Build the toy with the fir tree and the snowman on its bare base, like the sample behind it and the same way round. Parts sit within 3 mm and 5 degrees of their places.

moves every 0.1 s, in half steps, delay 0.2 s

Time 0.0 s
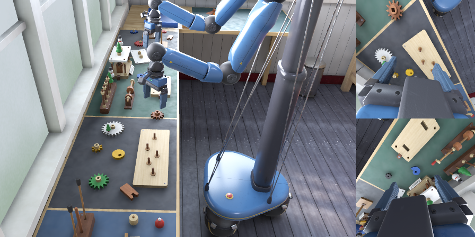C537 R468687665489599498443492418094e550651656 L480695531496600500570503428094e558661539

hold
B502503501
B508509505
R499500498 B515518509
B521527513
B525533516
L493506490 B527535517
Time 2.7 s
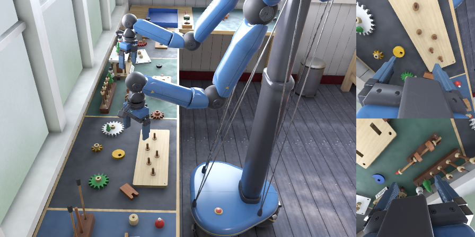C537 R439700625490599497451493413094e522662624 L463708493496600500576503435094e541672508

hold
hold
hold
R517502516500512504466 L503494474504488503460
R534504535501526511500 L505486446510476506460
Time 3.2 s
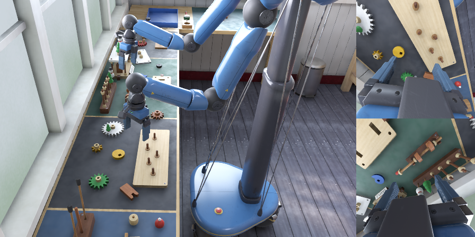C537 R439700625489599497451492413094e522665624 L463708493496600500576503435094e540674508

R548506544501540515500 L509482427515462508460
R553504550500550518500 L510482415519450511500
R551504551499552521500 L509488412522444509500
R546504549498552523500 L507496417524444508473
R545506547493552523500 L505500422526444508500
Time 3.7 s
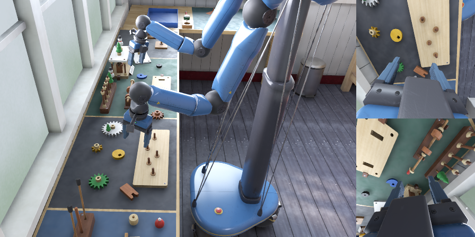C537 R450701636477597503426484434060e535672626 L465705476487599510592515465072e541674502

R545506547492552524500 L507506426527446505500
R548504550490550525500 L506516429528446502500
R551502551490546525500 L506528433529446501500
R543502544492536520500 L505544437533448500500
R533504531495524513500 L504556445532450498500
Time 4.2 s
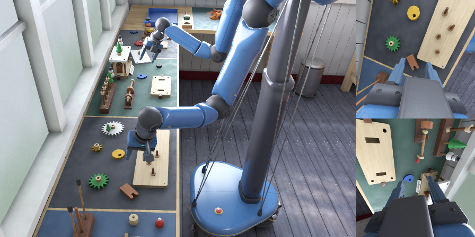C537 R463702649458590512411461478060e557679625 L466707455473593525595521522052e542672491

R517502516496512506500 L503570450534452497500
R504502505 L503576454533456495500
L503566465524466495500
L502546477514478498500
L501522488506490499500
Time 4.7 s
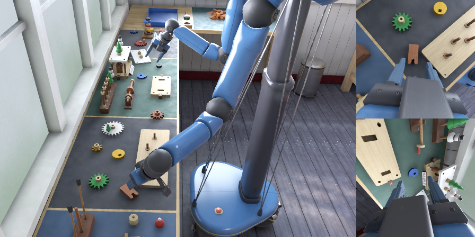C537 R469703655452587515412453494060e568680623 L468725440461583539575504566052e542668479

L503506496
hold
hold
L490518511
L479536521499502498500
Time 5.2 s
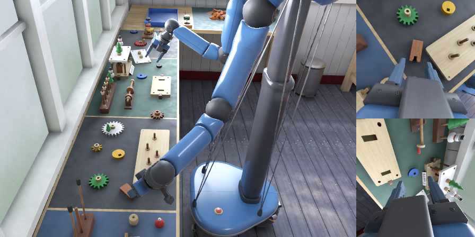C537 R469703655452587515412453494060e568680623 L468729438459582540570500571052e541666476

L476542525
L478542524
L484534519
L488522512
L495510504
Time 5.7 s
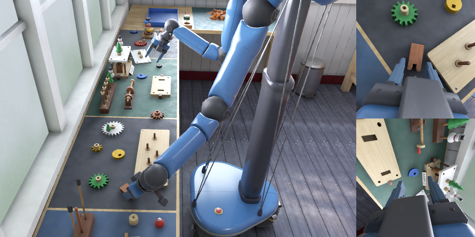C537 R468703655453587515412453494060e568680623 L463739444460582541571500570052e537664476

hold
hold
L500500500500500500460
L500500500500500500460
L500500500500500500460
L500498500500500500460
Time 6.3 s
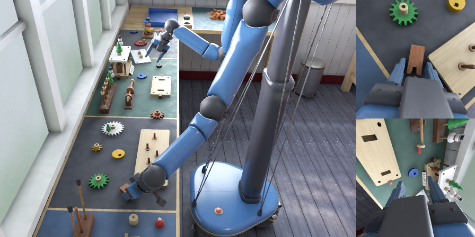C537 R469703655453587515412453494060e568680623 L462741445460582541571500570052e536663476

L500498500500500500490
L500500500500500500490
L500500500500500500490
hold
hold
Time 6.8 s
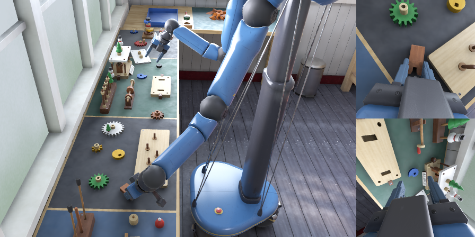C537 R469703655453587515412453494060e568680623 L462741445460582541571500570035e535663475

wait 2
L500476500
L501448502502498499500
L504426513508492494500
L504412527513484489500
L505412548517480485500
L508422572521480483500
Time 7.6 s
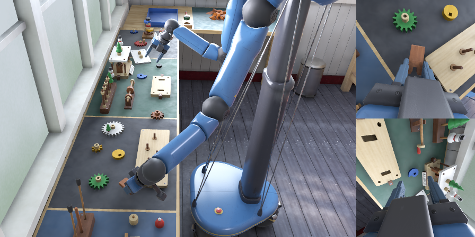C537 R469703655453587515412453494060e568680623 L462731445460582541569497573035e538666479

L509438589522478481500
L509454598521476479500
L511474606523476478500
L513490609525476477500
L513498611524474475500
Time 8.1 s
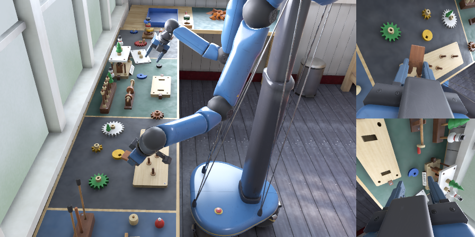C537 R469703655453587515412453494060e568680623 L464712465465581546549474583035e544673491

L512498612523472474500
L513500609522472472500
L513500609524472471500
L513498609523470469500
L513498609522470467500
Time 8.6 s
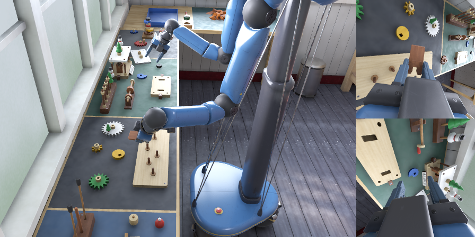C537 R469703655453587515412453494060e568680623 L468711496471579555518448584035e553677503

L513498609522472467500
L513498609522472467500
L512498608521470465500
L513500609520470464500
L513498609518472465500
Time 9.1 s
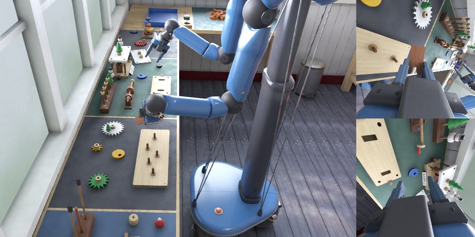C537 R469703655453587515412453494060e568680623 L471710526478574563477433571035e560679511

L513498609518474463500
L513498609518474463500
L512498608516474464500
L512498608516474464500
L510496608516476464500
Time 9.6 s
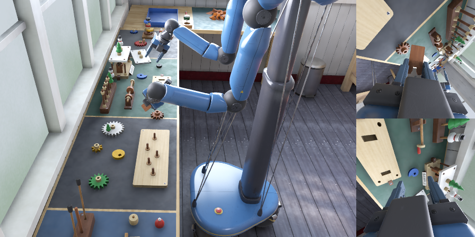C537 R469703655453587515412453494060e568680623 L475710556486570571437439548035e562679514

L512496608513478463500
L512498608511478464500
L510498608510480466500
L511498610510480466500
L510498608509482469500
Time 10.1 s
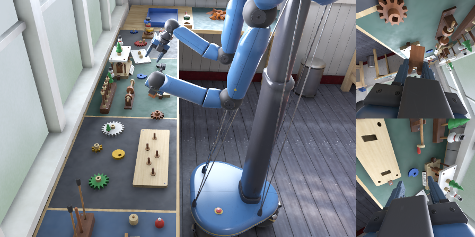C537 R469703655453587515412453494060e568680623 L478709586493564576411462524035e558679518

L510502608509484472500
L511508606507484472500
L510514599506486475500
L507518579504490480500
L504518554503494488500
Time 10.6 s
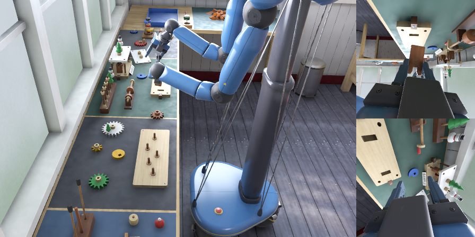C537 R469703655453587515412453494060e568680623 L482710616499559581401489506035e550677527

L500510527502496495500
hold
L499500498
hold
L501502497
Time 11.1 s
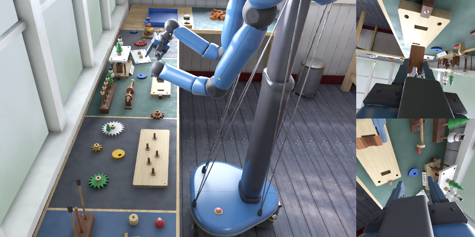C537 R469703655453587515412453494060e568680623 L483714629500557582400500501035e546674533

L500516496
L501530493502502499500
L501538493
L500538496
L500532500
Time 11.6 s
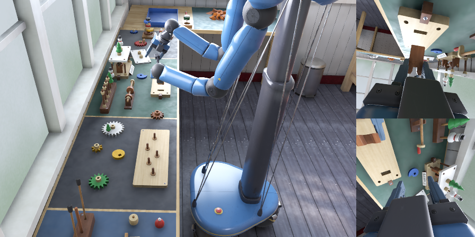C537 R469703655453587515412453494060e568680623 L483717628501557582400500501035e546674532

L500526500
L502518499
L500510500
L500508500
L500512500
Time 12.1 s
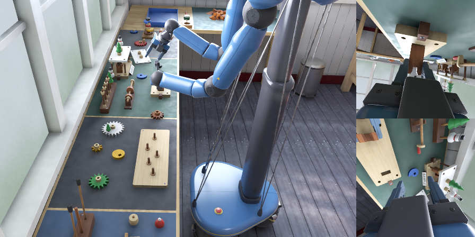C537 R469703655453587515412453494060e568680623 L483726628501557582400500502035e545674533

L500518500
L502522499
L502514499
hold
hold
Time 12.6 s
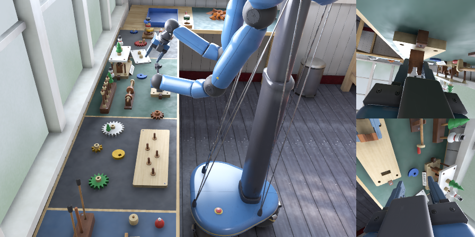C537 R469703655453587515412453494060e568680623 L483730628501557582400500502035e544673534

R508502525503504496500 L500502500498500501515
R517506554505506493500 L500500496
R526508576507508488500 L500486478
R530510590512512483500 L500470453498500501500
R534510594515516480500 L498458430493498508500
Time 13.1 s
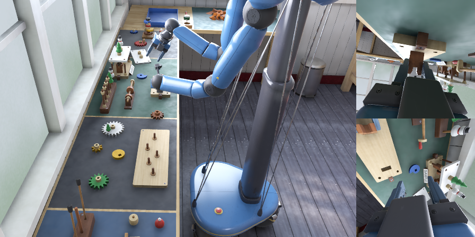C537 R470704661455588518411455495060e567680624 L483730628501557582400499502035e544673534

R535508596515516480500 L497456410483496515510
R538508597516518479500 L499464401478496519500
R537508600517518476500 L499474401475496521500
R535508601517518476500 L499478401473496522500
R536508598517518476500 L498480403471498523500
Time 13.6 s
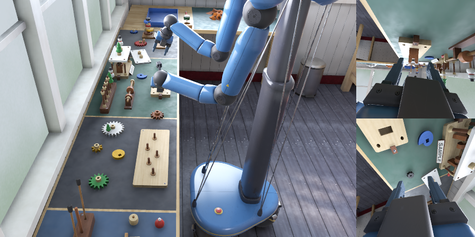C537 R480707687475591533404472503060e560679629 L483720607493565576401489500060e556678523

R535508596518518478500 L497482406471498523500
R535506596516516479500 L498482408470498521500
R535504596516514481500 L499482410470498521500
R533504591515512484500 L499480410467498520500
R526506572512510488500 L498480408467498518500
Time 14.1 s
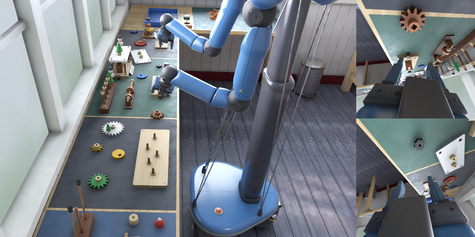C537 R489709714501587549402492517060e551676638 L482715581476579556405469503060e569680515

R517504549507506492500 L499480405467500518500
R508500525 L499478401467500518500
L499476396468500516500
R500498500502500499500 L500476394468500513500
L499476396470498512500
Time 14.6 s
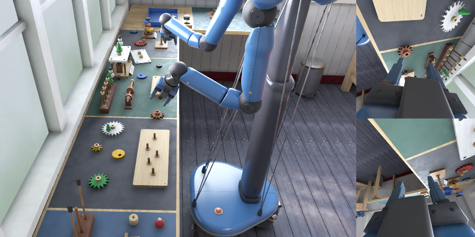C537 R496710731514582555403500524060e546673645 L482709555460587530412455513060e578679511

L500480416476498509500
L499484443485500505500
L499492470493500503500
L499498489496500502500
hold
